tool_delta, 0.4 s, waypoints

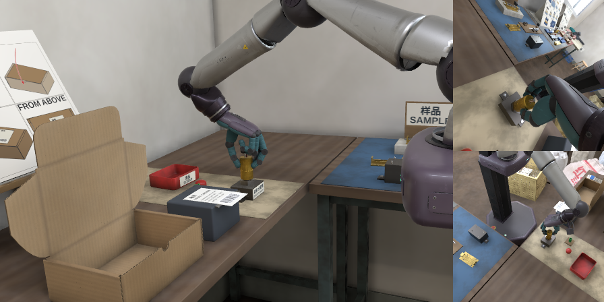R 29 346 1202, 0 100 0, 100 0 -4, 24, tips 15 26 123, 24 66 125, 6 65 124, -10 40 63, -21 39 57. Base. Camera 431, -1 25 97, 100 6 0

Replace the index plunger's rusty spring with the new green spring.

R500501499500500413485t503527491i498484495m500486495r500500496l500500497 B499500500
